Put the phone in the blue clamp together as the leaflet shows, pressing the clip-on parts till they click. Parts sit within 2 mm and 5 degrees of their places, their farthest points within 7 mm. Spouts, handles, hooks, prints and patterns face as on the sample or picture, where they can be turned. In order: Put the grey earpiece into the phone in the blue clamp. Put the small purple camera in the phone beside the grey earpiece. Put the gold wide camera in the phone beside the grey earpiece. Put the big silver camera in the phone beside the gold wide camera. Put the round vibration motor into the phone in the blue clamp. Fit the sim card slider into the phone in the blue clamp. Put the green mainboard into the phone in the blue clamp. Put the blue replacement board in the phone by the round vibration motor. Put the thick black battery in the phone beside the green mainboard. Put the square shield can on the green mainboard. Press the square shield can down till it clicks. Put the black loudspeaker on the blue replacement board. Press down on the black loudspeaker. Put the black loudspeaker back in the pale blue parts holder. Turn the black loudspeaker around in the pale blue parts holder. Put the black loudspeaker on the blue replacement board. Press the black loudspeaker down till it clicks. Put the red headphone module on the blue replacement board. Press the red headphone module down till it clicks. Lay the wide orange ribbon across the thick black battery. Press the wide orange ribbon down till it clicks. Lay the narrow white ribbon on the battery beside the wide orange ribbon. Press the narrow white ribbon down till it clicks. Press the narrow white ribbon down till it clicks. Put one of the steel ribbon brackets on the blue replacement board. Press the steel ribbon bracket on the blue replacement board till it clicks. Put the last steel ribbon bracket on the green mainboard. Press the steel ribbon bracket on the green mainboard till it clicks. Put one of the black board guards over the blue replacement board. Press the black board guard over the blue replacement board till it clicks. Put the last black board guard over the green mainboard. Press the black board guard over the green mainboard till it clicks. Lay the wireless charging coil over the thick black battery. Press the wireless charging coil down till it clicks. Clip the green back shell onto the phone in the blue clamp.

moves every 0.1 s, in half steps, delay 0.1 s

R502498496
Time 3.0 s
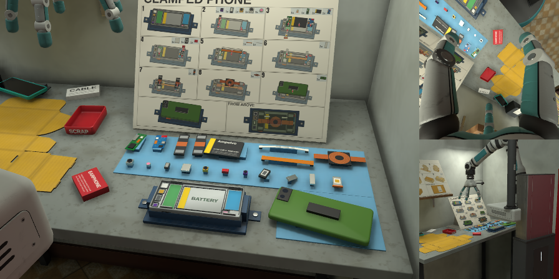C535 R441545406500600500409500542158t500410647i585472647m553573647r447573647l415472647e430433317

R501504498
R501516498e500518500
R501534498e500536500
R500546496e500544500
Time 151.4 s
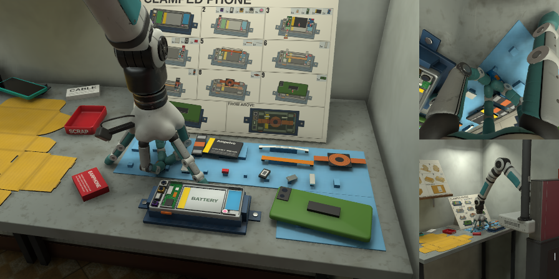C535 R471619402504600502543497590005t500490632i609465633m507508633r493508633l390464632e451478338

Ri498501501l503501502
hold
Ri498501501l503501502
R501498498t500503498i494502505m497498498l506502505
R501496498r503497497
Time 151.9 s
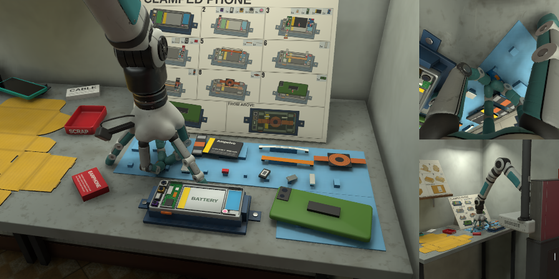C535 R471619402504600502543497590005t500490632i607465634m507508633r493508633l392465634e451478338

R501494498i494502505l506502505
R501492498
R502492496
R502492496t500502499i498500501r503498498
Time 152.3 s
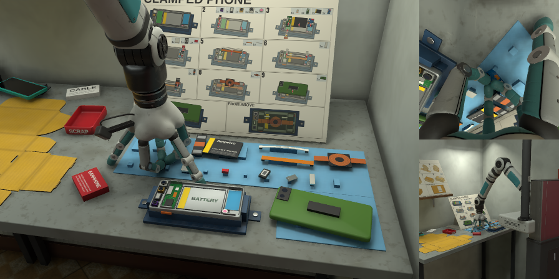C535 R471618402504600502543497590005t500490632i604467637m507508633r493508633l397467638e451478338

R501494498l499500499
hold
Rt500502498i499500500m498499499
Rl501500500
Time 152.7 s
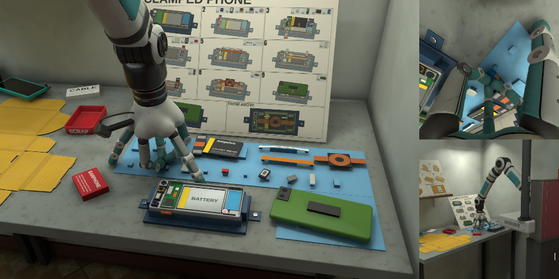C535 R471618402504600502543497590005t500490633i601467638m507508633r493508633l398467638e451477337

hold
hold
R501478498
R502458496
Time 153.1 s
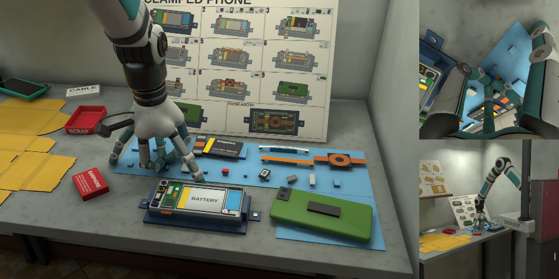C535 R471618402504600502543497590005t500490632i600467639m507508633r493508633l399467638e451477337

R507448490501498503500
R518450480500496504500
R539466462499492506500
R556484446498490508500
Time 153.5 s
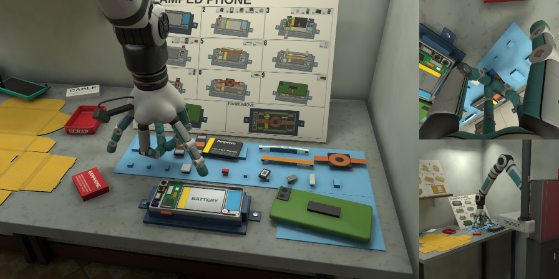C535 R474607400502600502541497591005t500490632i600467639m507508633r493508633l399467638e452470330

R565496437498488508500
R566498435500486509500m497498497l501500501
R567498434499484511500t500503498i499501501r503497497
R567498434499486511500i498501502m497497497l503501502
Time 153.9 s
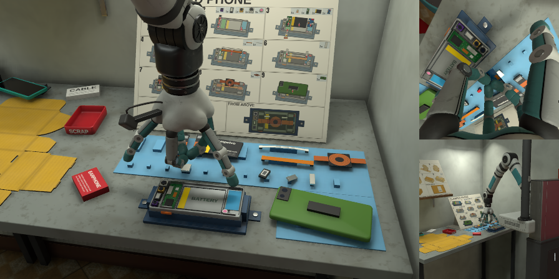C535 R487606387495600501532500595005t500490632i600467639m507508633r493508633l399467639e460468324

R568500432500486509500i497501502l504501502
R564500435500486509500i497501502r504497497l504501502
R558502442498488508500i497501502
R547506455499490506500
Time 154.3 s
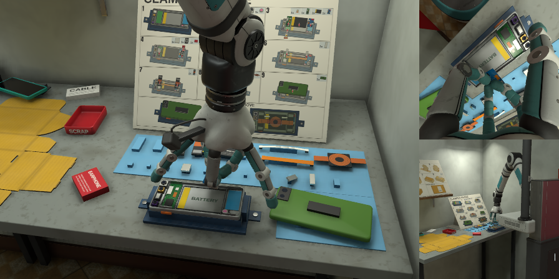C535 R499606374488599501523502597005t500490632i598468641m507508633r493508633l403468641e467468319

R529518470m497498498
R512524486500498500500t500502498i501500499m498498498r503498497l499500500
R503518495500498500500i503499498l497499499
Ri504499497l497499498
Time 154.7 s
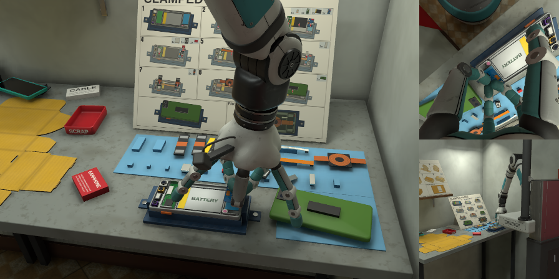C535 R506610368485599500518503598005t500490632i596469642m507508633r493508633l403468641e472470318

Rr503498498
hold
hold
hold
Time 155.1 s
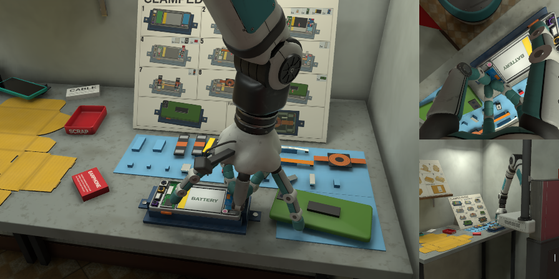C535 R506611367485599500518503598005t500490632i600468639m507508633r493508633l401468639e473471319

hold
R498502499497500489500
R497506501494500481500
R497504501497500485500
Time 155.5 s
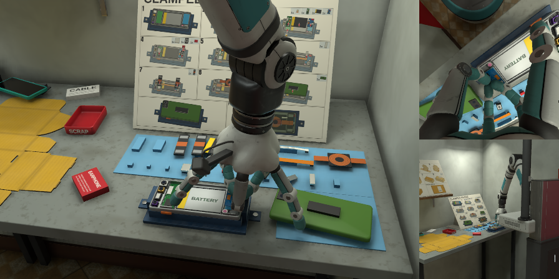C535 R506611367490599498518504598005t500490632i600468639m507508633r493508633l400467639e472470319

R502502501
R504500500
Ri501500500m498499499l499500500
hold
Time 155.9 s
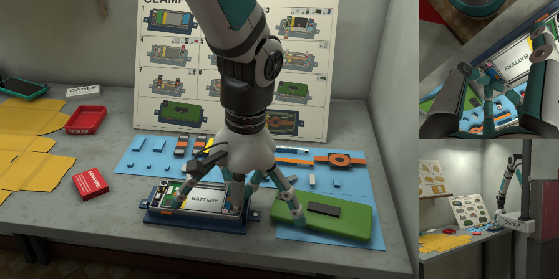C535 R507612368494600497518504598005t500490632i600468639m507508633r494508633l400467639e470470320

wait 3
Ri499500500l501500500
Rt500503498i499500501
Ri499500501l501500501
Ri499500501r503497497
Rt500502499r502498498
Rt500501499i500500499m499500499r501499499l501500500
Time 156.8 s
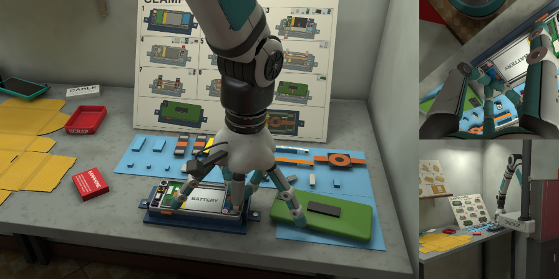C535 R507612368494600497518504598005t500490632i600468640m507508633r494508633l400467639e470470320

Rt500499500i501500499m500501500r500501500l500500499
Rr499501500l500500499
Rt500498500m501501500
Rt500497500i504499498m501502500r498503500l496499497
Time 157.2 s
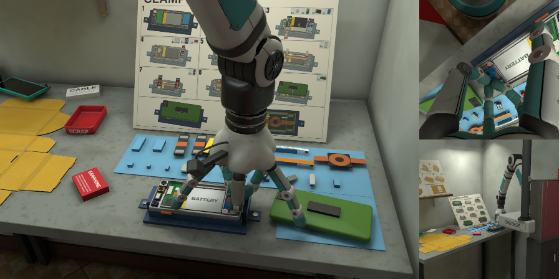C535 R507612368495600497518504598006t500490632i600468639m508509633r493508633l401468639e470470320

Rt500496500i508497494m501503500l492498495
Ri509497493l492498495
Ri505498496l493498495
Ri506498494l494498495
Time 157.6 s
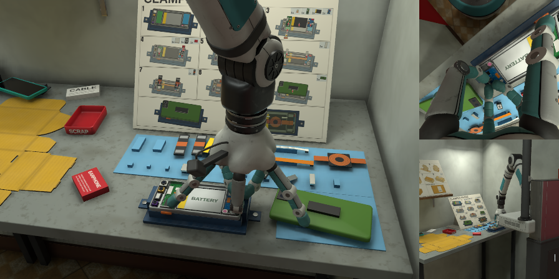C535 R507612368494600497518504598012t500486632i607465635m509511633r491511633l394466635e470470320

R501498498i504499496
R501488498i503499497l496499497
R501480503m500500499l498499498
R503480515
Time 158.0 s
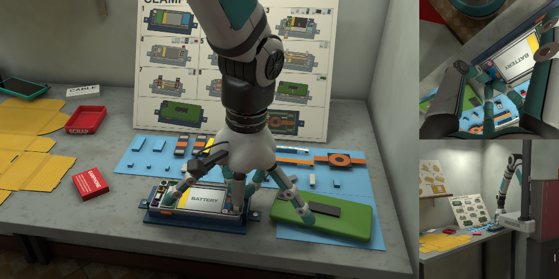C535 R507611368495600497518504598013t500485632i612464630m509512633r491511633l388464630e469469319

R506486528
R505492532
R504496527
R501496514
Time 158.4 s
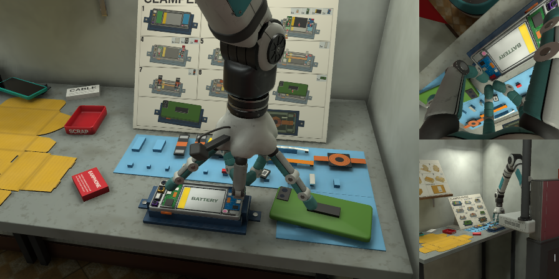C535 R508608374494600497518504598013t500485632i613464629m509511632r491511633l387463629e470471321

R501496503500500500500
hold
hold
hold
R500488504t500497500m502503500r498503499
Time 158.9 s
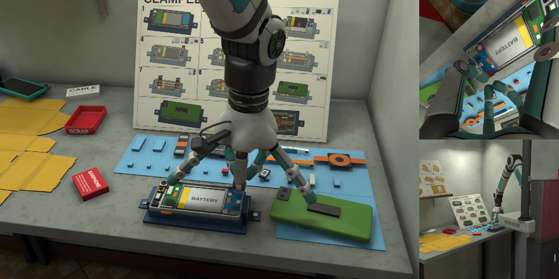C535 R508608375494600497518504598013t500485632i613464629m509511632r491511633l387463629e469471322

R497480514t500493500m504506500r496506499
R494484537503504499500t500490500m506508500r494509499
R489494562503506499500t500489500m506509500r494510500
R487498584503506499500t500489501m507510501r493510501
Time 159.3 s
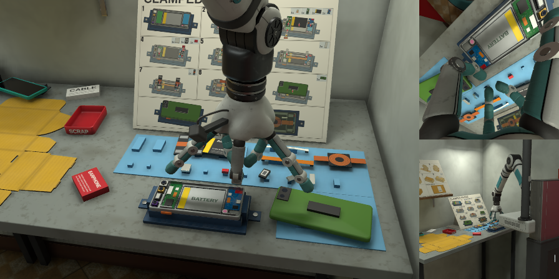C535 R507605383495600498520503598032t500475632i613464629m514519632r486519632l387463629e468473324

R485498596503508499500t500489504m507510505r493510505
R483498600504508500500t500489508m507510509r493510509
R484500594504508500500t500490510m505508509r495507509
R489504576504506500500m504506507r496506507
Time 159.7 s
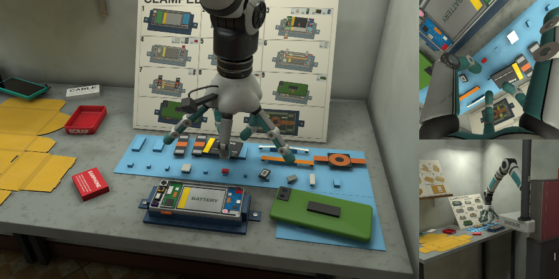C535 R504605402495600500525502597057t500463639i613464629m521529639r479530639l387463629e467479332

R491510556504504500500
R495520531
R499524511
R502516501
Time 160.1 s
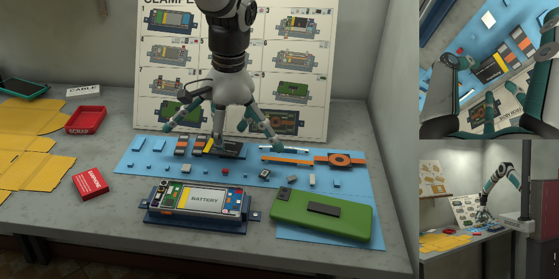C535 R503609413495600501528500596067t500459644i613464629m524534644r476534644l387463629e467486338

hold
hold
hold
hold
R494510499498504495500
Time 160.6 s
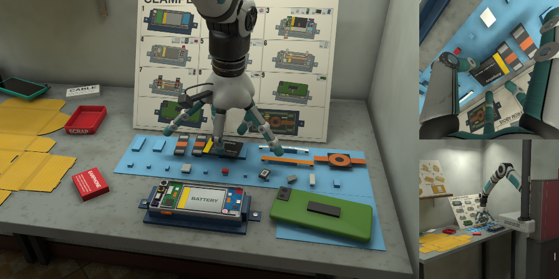C535 R503610413495600502528500596067t500459644i613464629m524534644r476534644l387463629e468487339

R487524502498506492500
R487528502497504494500
R493522501500502496500
R499512497
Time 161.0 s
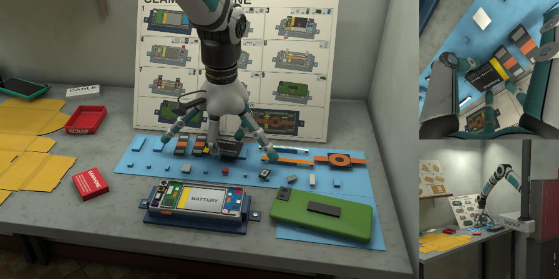C535 R501616414500600500531500595067t500459644i613464629m524534644r476534644l387463629e466490342

R502502496500500500500
hold
hold
R499498497t500501498m499498498r501498498
Rt500504495m497496494r503495494
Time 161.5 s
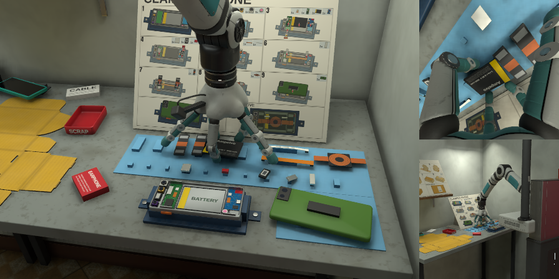C535 R501616414500600500531500595066t500459643i613464629m524533643r476534643l387463629e466490342

Rt500504495m497496494
R501498498t500505494m497496494r503496494
Rt500504497m500500501r500500501
Rt500503501i498501502m499498501r501499501l502501502
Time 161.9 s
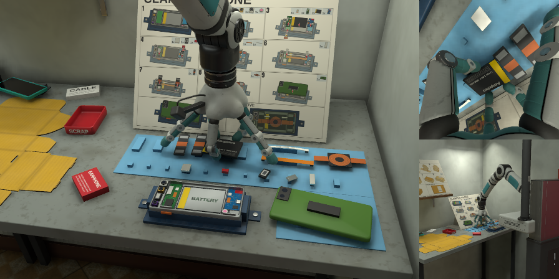C535 R501617414500600500531500595058t500463638i613464629m521530638r478530638l387463629e466490342

Ri494502505r502497501l506502505
Rt500503500m497495498r503495498
Rt500504498i494502505l506502505
Ri494502505l506502505
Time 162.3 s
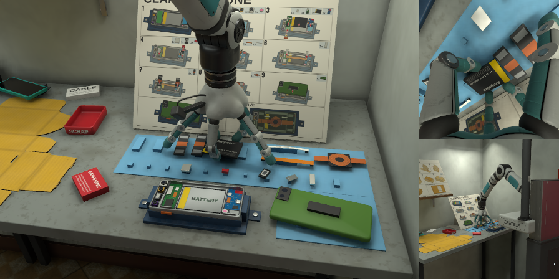C535 R501617414500600500531500595056t500463640i607465634m521529639r479529639l393465634e466490342

Ri494502505r501497498l506502505
Ri494502504m499497498l506502504
R504496497i494502504l506502504
R504490497i495501503l506502504
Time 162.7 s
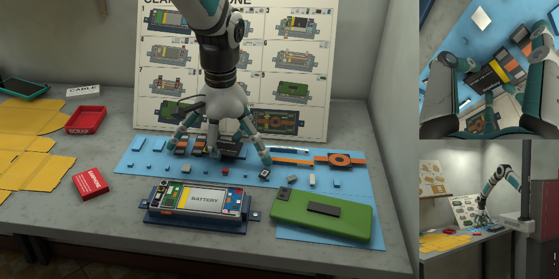C535 R501616414500600500531500595056t500463640i601468639m521529638r479529638l399467639e466490342

R504476497i495502503l506502503
R503464495
R499460486t500505498i496501502
R493462471500498500500
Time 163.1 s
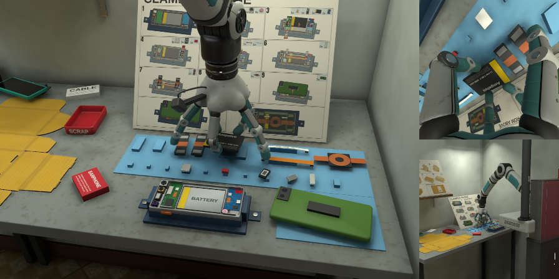C535 R501611413500600500531500595056t500463639i596469642m521529638r479529638l406469642e466488340

R486476445500496500500
R479490421500494500500
R475498403500492500500
R475498398500492500500
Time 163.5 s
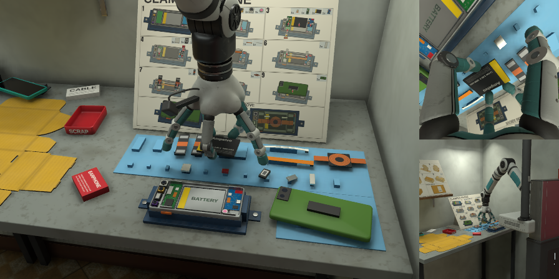C535 R497607398500600501527499596056t500463639i594469643m521529638r479529638l406470642e463475331

R475498398499492502500
R476498401497492501500
R479498416498494499500
R483500434500496500500
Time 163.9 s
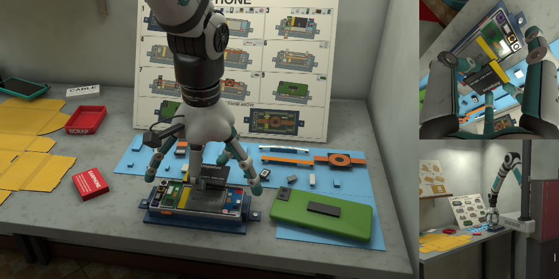C535 R492607377500600500521500598056t500463639i594469643m521529638r479529638l406470642e460466321

R490506459499496502500
R495512479
hold
R499502497
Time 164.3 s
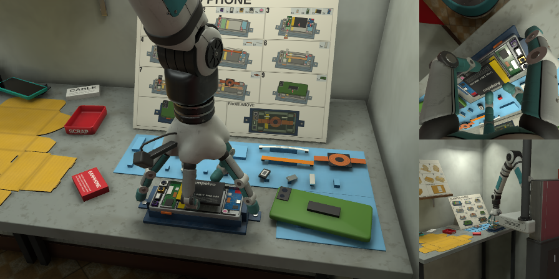C535 R490609372500600500520500598056t500463639i594469643m521529638r479529638l406470642e460465319

hold
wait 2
R501506498501500498500
R501510498m499497499r500497499l500500501
R499508497
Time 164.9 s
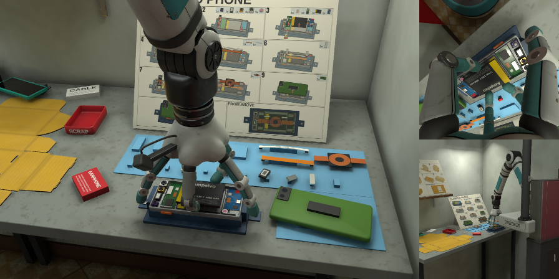C535 R490611372500600500519500598056t500463639i594469643m521529638r479529638l406469642e460466320

hold
hold
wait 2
R500500496500498500500
R499500493
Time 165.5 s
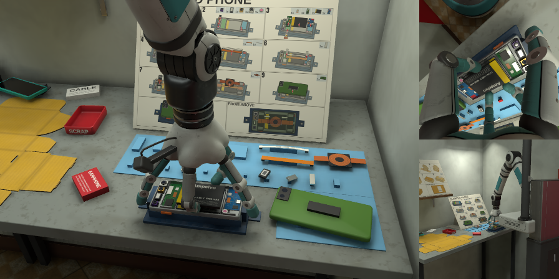C535 R490611372500600500519500598057t500464639i594469643m521529638r479529638l406469643e460466320

hold
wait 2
Rt500502499m499498499r501498499
R500498496t500499500m500499500r500499500
R500496496t500499501m500500501r500500501
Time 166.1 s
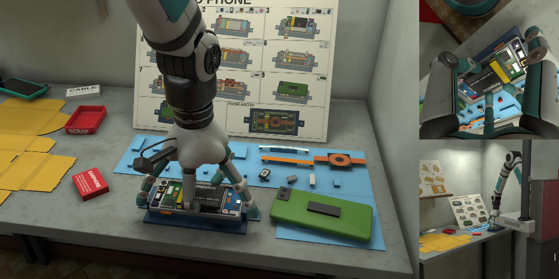C535 R490611372501600500519500598057t500464638i594469643m521530638r478530638l406469643e460466320

Rm501500502r499501502
R500498496m501501502
R500498496t500498503r499501502
R500498496m501500501
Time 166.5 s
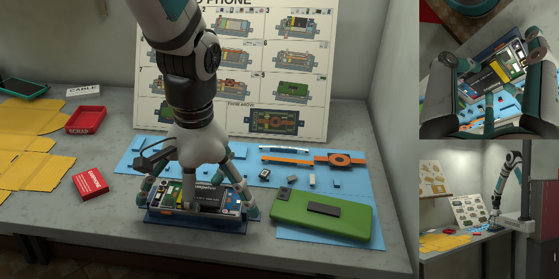C535 R490610371500600500519500598059t500464639i594469643m521532640r478531640l406469643e460465320

R498500495t500498502m501500501
Rt500497502r499500501
R500500496
R500492496t500499500
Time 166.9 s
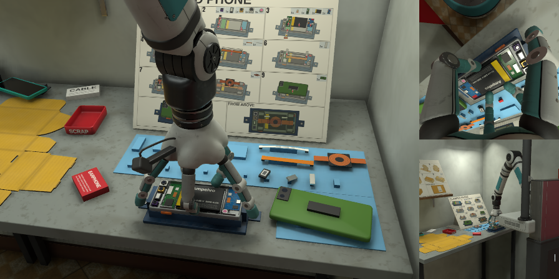C535 R490610371501600500519500598061t500462641i594469643m522532641r477532641l406469643e460465319

R502486496
R501480498r500499499
R501480498m500499500
Ri504499497l496499497
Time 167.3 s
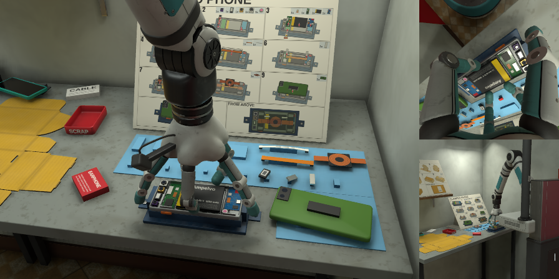C535 R490608370500600500519500598063t500461642i594469643m522533641r477532642l406469643e459464318

R501496498i511496493l489496492
Ri515495490l487496491
Ri513496491l486496490
Ri509497493
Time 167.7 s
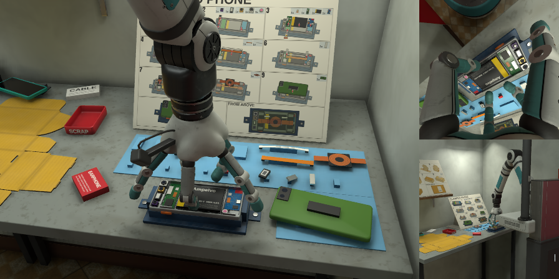C535 R490607370500600500519500598062t500462641i606465635m522532641r477532641l396466636e458463317

Rm501500499l494498495
Ri503499497
Rm501500500l498499498
R499498502t500501497m499498498r501499498
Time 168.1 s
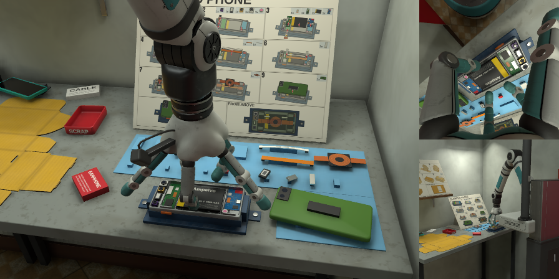C535 R490607370500600500519500598062t500462641i612464630m523532640r477532641l388464630e458463317

R495498513t500505493m497495494r503496494
R493498530t500508492m495493492r505493492
R490500553t500510494m494492494r506492494
R486500574500502500500t500508497m494492497r506491497
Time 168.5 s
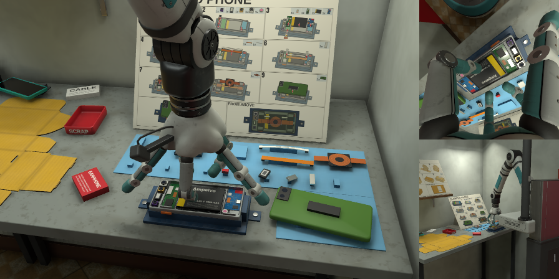C535 R489607374500600500518500598052t500466635i610464632m520527635r480528636l387463629e458464319

R482500581t500505499r504494499
R483500579502502501500t500503500m497496500r503496500
R487506563t500503500m498497500r503497500
R490512544t500504500
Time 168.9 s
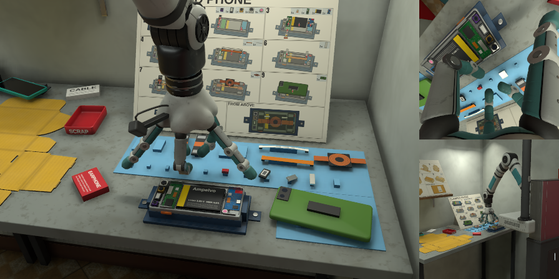C535 R485607393500600500520500598033t500475633i610464632m514519633r486519633l387463629e457471329

R494518524t500498499m498497499r502497499
R498522508t500501497i501500499m497495497r503496497l502501502
R500514500t500501500i503499497m500499500r500499500l500500499
R501504498t500506499i502500498m499498499r502498499l502500501
